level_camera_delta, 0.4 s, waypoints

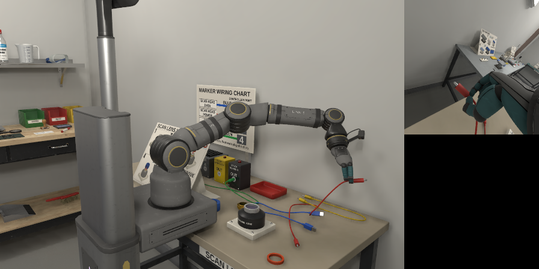R 452 347 920, 24 96 -12, -35 -3 -94, 0, tips 15 32 90, 16 44 91, 5 37 53. Base. Camera 531, 0 21 98, 100 0 0

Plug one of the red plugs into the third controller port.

R469441611495485501500t503519487i504483487m500500500 B500500500
